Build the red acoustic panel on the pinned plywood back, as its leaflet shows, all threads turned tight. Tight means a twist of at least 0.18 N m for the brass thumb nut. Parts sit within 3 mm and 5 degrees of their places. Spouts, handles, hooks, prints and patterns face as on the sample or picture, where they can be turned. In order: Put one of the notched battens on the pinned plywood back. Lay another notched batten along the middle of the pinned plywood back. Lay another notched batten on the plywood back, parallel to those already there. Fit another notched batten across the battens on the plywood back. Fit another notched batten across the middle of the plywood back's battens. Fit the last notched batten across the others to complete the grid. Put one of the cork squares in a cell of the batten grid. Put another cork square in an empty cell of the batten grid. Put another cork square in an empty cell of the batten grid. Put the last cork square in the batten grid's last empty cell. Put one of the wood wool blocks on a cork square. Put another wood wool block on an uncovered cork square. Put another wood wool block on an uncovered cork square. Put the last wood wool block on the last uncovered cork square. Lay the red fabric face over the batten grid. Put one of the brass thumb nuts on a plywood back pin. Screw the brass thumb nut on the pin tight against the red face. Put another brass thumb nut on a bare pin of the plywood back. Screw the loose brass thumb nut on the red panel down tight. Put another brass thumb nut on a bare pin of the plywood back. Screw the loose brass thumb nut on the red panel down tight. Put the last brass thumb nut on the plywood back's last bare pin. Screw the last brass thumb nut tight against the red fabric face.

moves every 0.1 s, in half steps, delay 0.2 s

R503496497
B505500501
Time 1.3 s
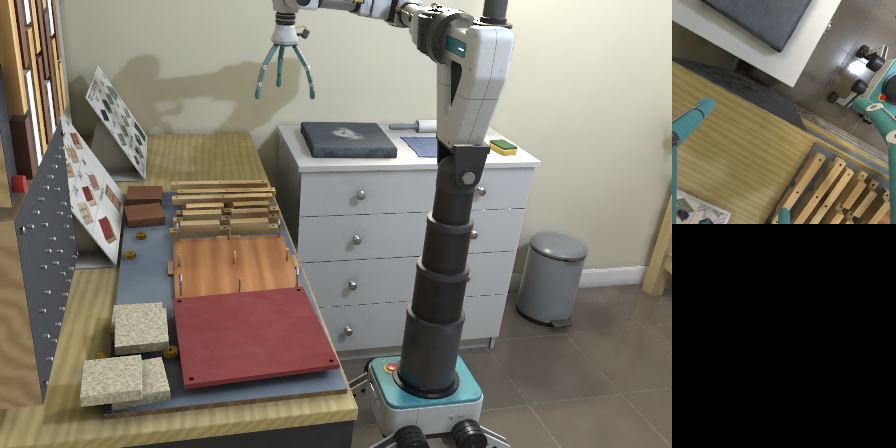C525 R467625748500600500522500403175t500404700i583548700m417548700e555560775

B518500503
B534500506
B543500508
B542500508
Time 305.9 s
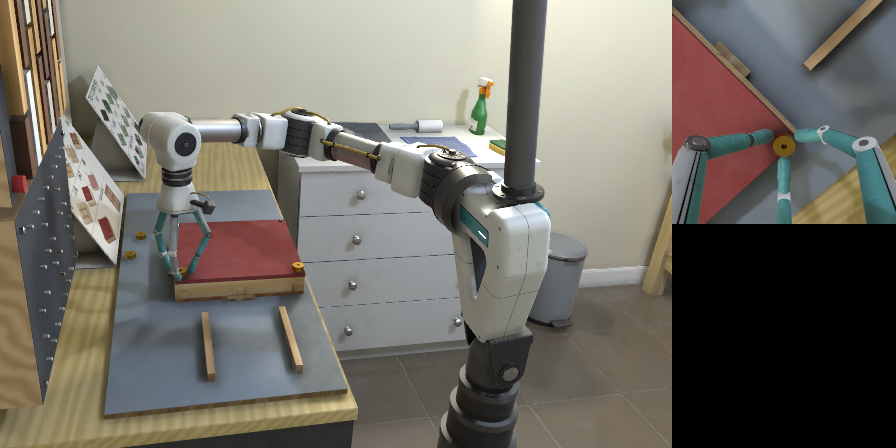C525 R431675549500600500413500450026t500482700i516509700m483510700e489616615

Rm505497499
Rt500507498i492495497m506496498
Rt500512497i486492496m511494496
R503498497500506500500t500513497i485491495m512493495
R502498499500544500500t500511497
R502498499500590500500
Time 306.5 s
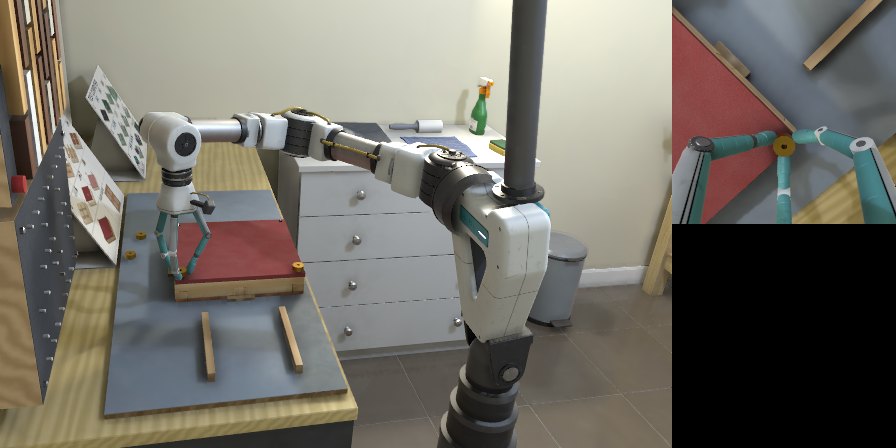C525 R431675549500600500413500450020t500484699i515508700m486508700e489616615

R502498499500626500500
R503498497500646500500i485493495m511492495
R503498497500652500500
R503498497500654500500e500498503
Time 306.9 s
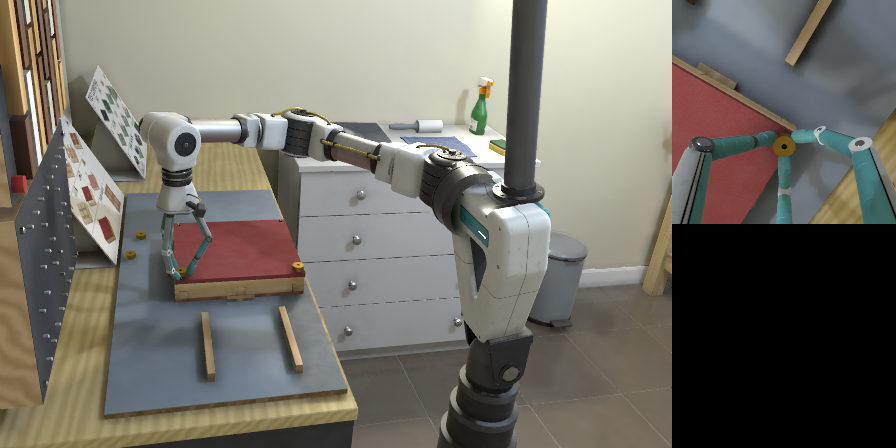C525 R431675549500600500400500493020t500484700i515508700m486509699e489616615

R502498499500656500500
R503498500500656500500
R503496500500656500500t500511496i485492495m513491495
R503498500500656500500i486493495m512492495
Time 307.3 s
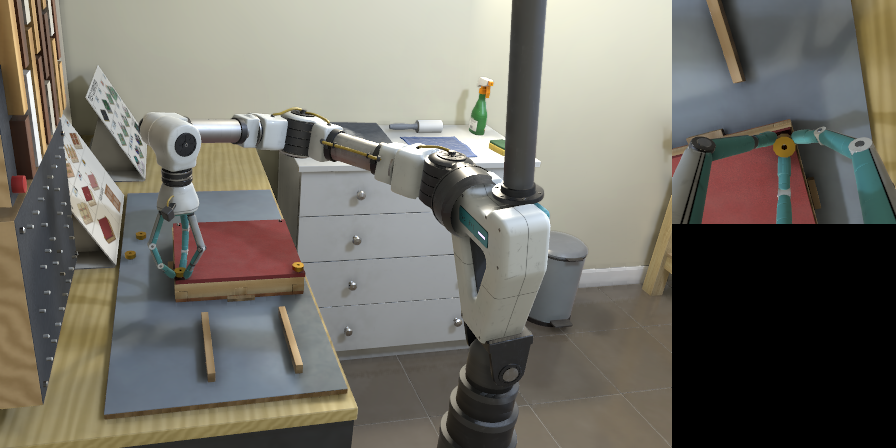C525 R431675549500600500426500568020t500484700i515508700m486509699e488616616

R503498500500656500500
R504498499500656500500
R504498499502656499500e500498500
R504498499502656499500
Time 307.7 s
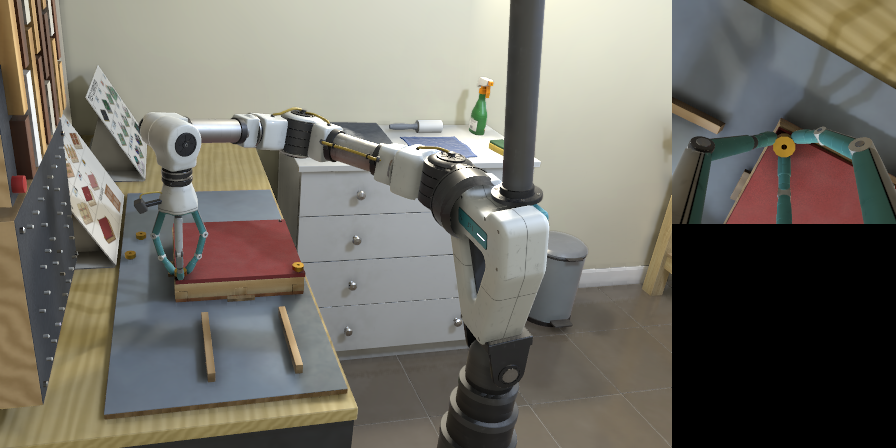C525 R431675549500600499499501600020t500484699i515508700m486508699e489616616

R503498497502656499500t500512496i484492494m513491495
R504498499500656500500t500514496i482491494m514490495
R504498499501656502500t500515495i480490492m516489493
R504498499501656502500
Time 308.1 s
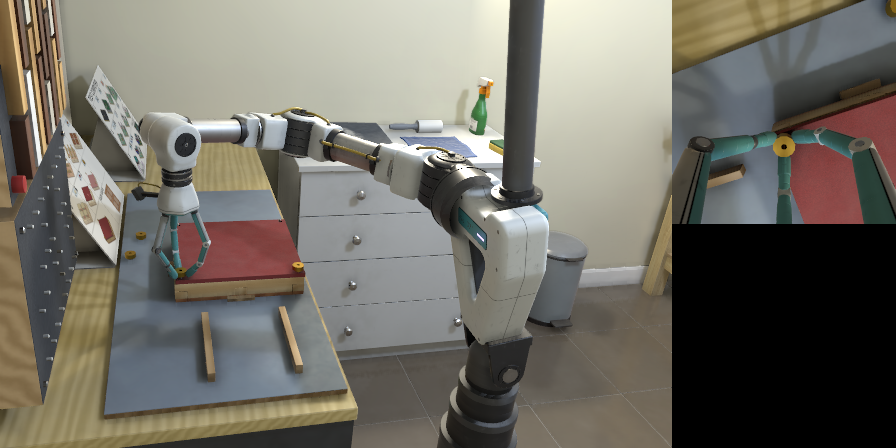C525 R431675549500600500573500568020t500484699i515508700m486508699e488616616

R503498497500656500500i481491493m517489493e500498497
R503498497500656500500
R503496497500656500500
R503498497500656500500t500511497i486494496m512492496
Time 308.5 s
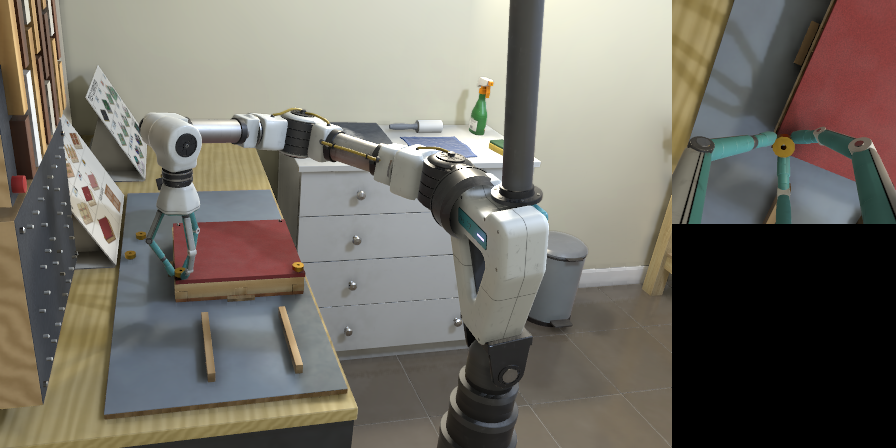C525 R431675549500600500600500493019t500484699i514508699m486508699e489616616

R503498497500656500500i486494495m513492495
R503498497500656500500m512492495
R502498499500656500500t500512497i484493495m514491495
R502498499500656500500t500511497i486494496m512492496e501498502
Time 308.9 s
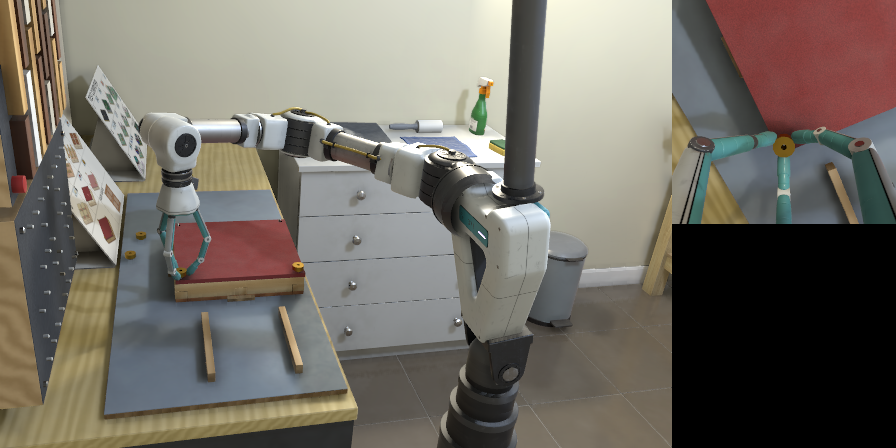C525 R431675549500600500562500422020t500484699i514508699m486508699e489616615

R502498499500656500500
R502498499500648500500t500508498i490495497m509494497
R502498499500610500500t500503499i496498499m503498499
R502498499500566500500t500499500i501500500m499500500
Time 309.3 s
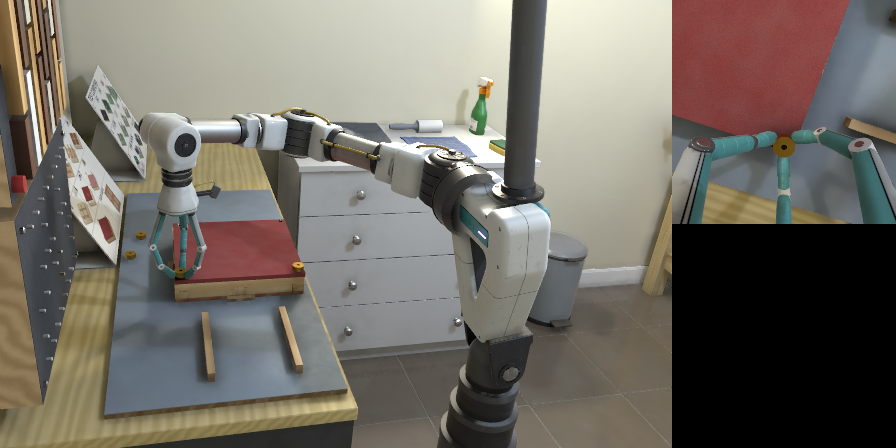C525 R431675549500600500485500401020t500484699i514508700m485508699e488616615

Rt500499500m499500500
Rt500498500i501501500m498500500
Rt500498500i501501500m498501500
Rt500497500i502502500m497501500
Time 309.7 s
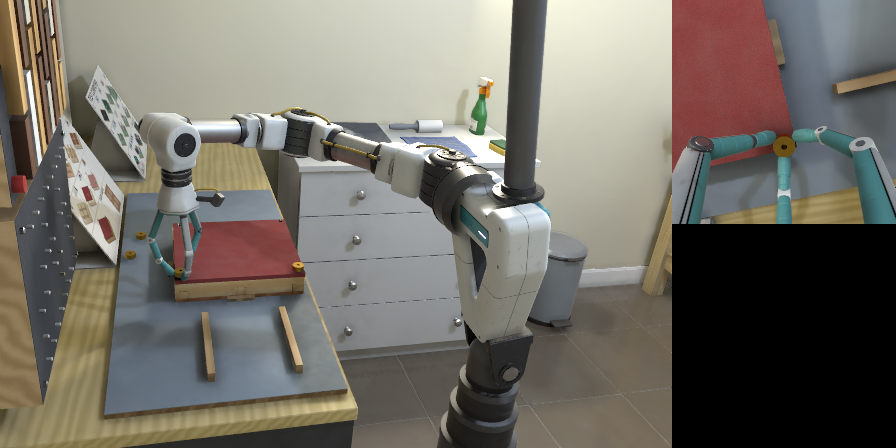C525 R431675549500600500449500414024t500482700i517509700m484509700e488616615

Rm498501500
Rt500498500
hold
R504496499500492500500t500498500i501501499m499501500
R504496499500454500500
R503496497500410500500m499501500
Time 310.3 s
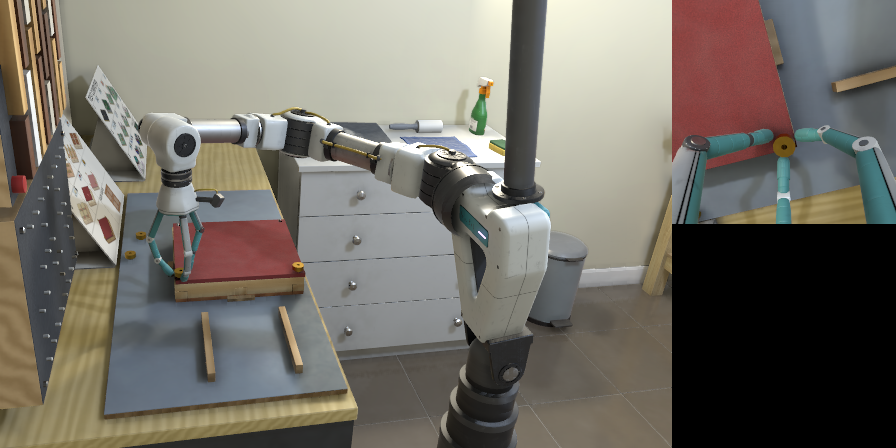C525 R431675549500600500449500414030t500478700i519511700m481510700e489616615

R503498497500374500500
R503498497500356500500
R502498499500348500500
R502498499500346500500e501498502
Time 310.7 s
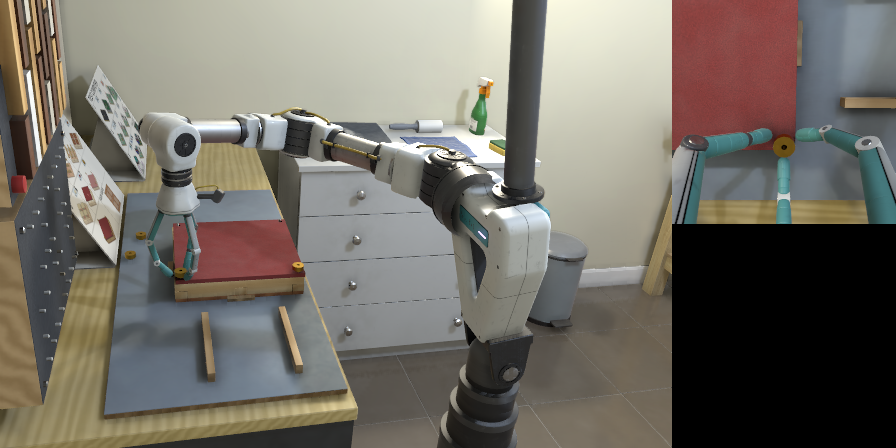C525 R431675549501600500491500400033t500477700i520512699m480511700e488616615

R502498499500344500500
R502498499500344500500
R504496499498344501500
R504496499498344501500
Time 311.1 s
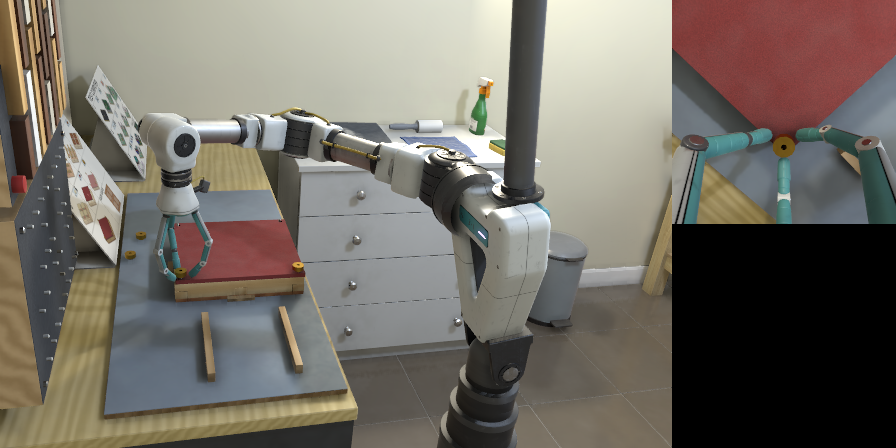C525 R431675549501600500566500425033t500477700i520512699m480511700e488616615

R504496499498344501500
R502498499500344500500
R502498499501344502500e500498500
R502498499501344502500
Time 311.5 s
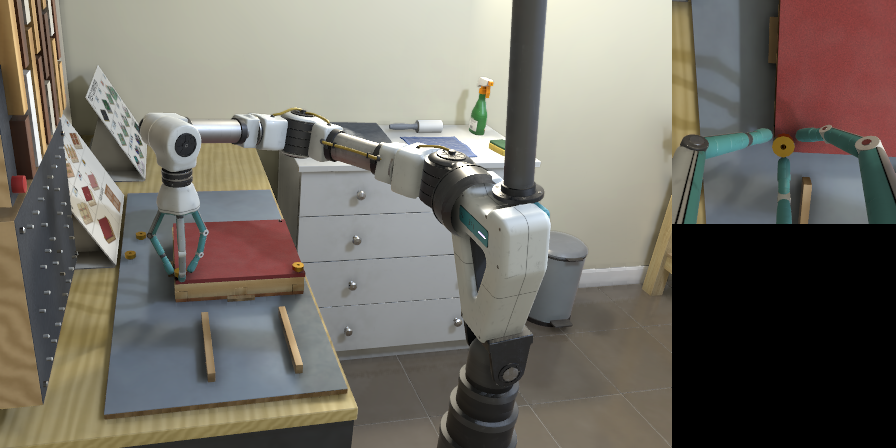C525 R431675549500600500600500498033t500477700i520512699m480511700e489616615

R503496497500344500500
R504496499500344500500
R502498499500344500500
R502498499500344500500
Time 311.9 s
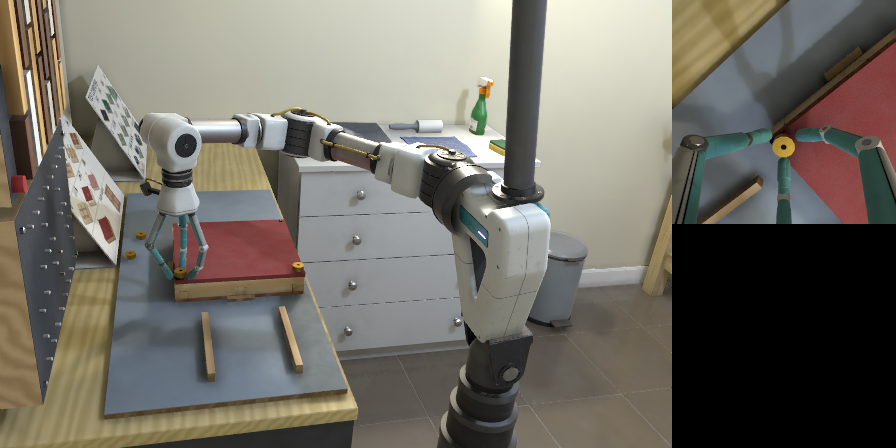C525 R431675549500600500569500572033t500477700i520512699m480511700e489616615

R502498499500344500500
R503498497500344500500e501498502
R503498497500344500500
R504496499500344500500
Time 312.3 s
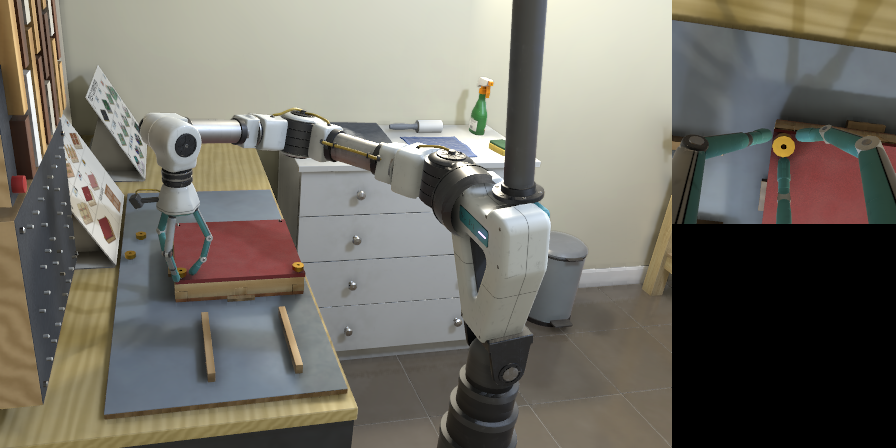C525 R431675549500600500494500600033t500477700i520512699m480511700e488616615

R503496500500344500500
R502496499500344500500
R502498499500344500500
R502498499500344500500
